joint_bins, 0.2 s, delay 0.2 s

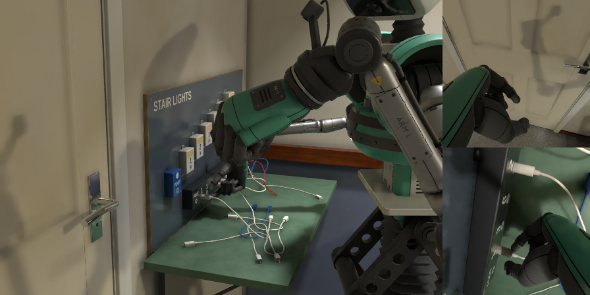R joints -17 55 8 103 61 -58 134, 445 -403 894, 67 57 -48, -17 -51 -84, 8, tips 16 33 124, 16 65 126, 7 45 63, -10 43 56, -22 41 51. L joints -4 49 58 121 85 -101 33, 338 422 1219, 15 -56 -81, -96 -27 1, 14, tips 15 -26 124, 15 -67 125, 6 -43 74, -10 -41 66, -21 -39 60. Torso joints 356. Base. Camera 316 1119 1389, 7 -97 -23, -100 -7 1

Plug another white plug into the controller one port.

161 133 86 152 90 106 127 37 128 128 128 129 126 128 127 128 131 128 126 131 128 127 130 128 128 129 129 128 128 129 38 128 128 128 128 128 128 128 128 128 128 128 128 128 128 128 128 128 128 128
